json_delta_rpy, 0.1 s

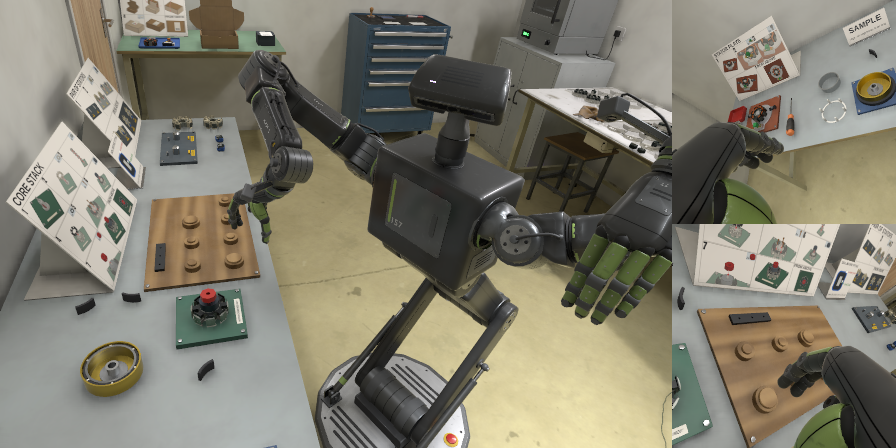R 375 -232 179, 0 0 -100, 23 -97 0, 73, tips 15 3 124, 24 91 125, 6 91 125, -10 40 66, -22 40 60. L 281 404 438, 0 0 -100, -100 0 0, 96, tips 15 12 123, 21 -106 124, 4 -106 125, -13 -107 122, -28 -104 102. Base. Camera 804 495 774, -57 -60 -56, -76 65 7

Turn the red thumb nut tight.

{"done": true}
